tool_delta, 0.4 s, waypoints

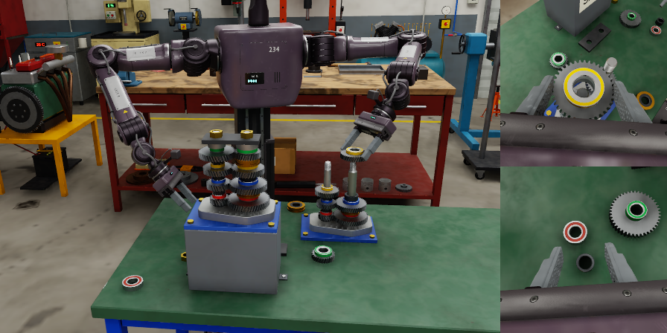R -203 648 1373, 64 76 -12, -17 -1 -98, 52. L 290 466 1310, -63 68 -37, -51 0 86, 74. Base. Camera 719, -1 36 93, 100 2 0

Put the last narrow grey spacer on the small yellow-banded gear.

R471499532 L467499533500500500490 B500500500
